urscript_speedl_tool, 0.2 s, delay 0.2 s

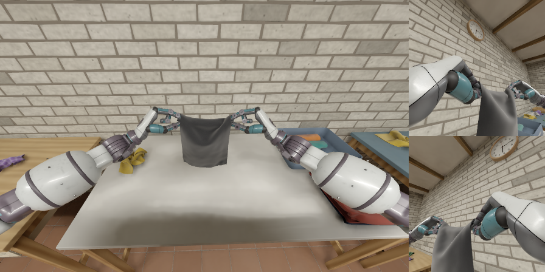R 121 322 512, -91 26 32, -5 -85 53, 0, tips 20 47 152, 25 69 153, 9 56 81. L -106 322 513, 92 25 30, -6 85 -52, 0, tips 20 -48 152, 24 -70 154, 9 -56 81. Base. Head 0 38. Camera 1502, 0 62 79, 100 0 0

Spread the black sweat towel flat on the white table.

speedl(in_tool([0.000, -0.004, 0.001, 0.23, 0.01, 0.93]), a=5) # right
rq_move(255) # right
set_thumb([0.000, 0.000, 0.000]) # right
set_index([0.000, 0.000, 0.000]) # right
set_middle([0.000, 0.000, 0.000]) # right
speedl(in_tool([-0.004, 0.003, 0.003, -0.23, 0.00, -0.93]), a=5) # left
rq_move(255) # left
set_thumb([0.000, 0.000, 0.000]) # left
set_index([0.000, 0.000, 0.000]) # left
set_middle([0.000, 0.000, 0.000]) # left
set_base([0.000, 0.000, 0.00])
set_head([0.00, 0.00])
